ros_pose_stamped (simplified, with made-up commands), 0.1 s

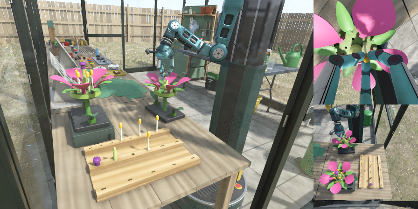R 326 -178 228, -8 -2 -100, -97 -23 8, 6, tips 0 -10 151, 11 6 151, -10 6 152. Base. Camera 951 647 509, -53 -74 -41, -83 56 4
pose: {position: {x: 0.3265, y: -0.1778, z: 0.2285}, orientation: {x: 0.783, y: -0.621, z: -0.025, w: 0.031}}
gripper: {position: 0.0060}
thumb: {thumb_x: 0.0000, thumb_y: -0.0102, thumb_z: 0.1512}
index: {index_x: 0.0108, index_y: 0.0062, index_z: 0.1514}
middle: {middle_x: -0.0097, middle_y: 0.0056, middle_z: 0.1515}
base: {forward: 0.0000, left: 0.0000, turn_left: 0.000}

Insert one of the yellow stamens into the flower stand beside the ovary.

pose: {position: {x: 0.3254, y: -0.1775, z: 0.2186}, orientation: {x: 0.783, y: -0.621, z: -0.027, w: 0.031}}
gripper: {position: 0.0186}
thumb: {thumb_x: 0.0000, thumb_y: 0.0109, thumb_z: 0.1380}
index: {index_x: -0.0182, index_y: -0.0108, index_z: 0.1278}
middle: {middle_x: 0.0193, middle_y: -0.0094, middle_z: 0.1292}
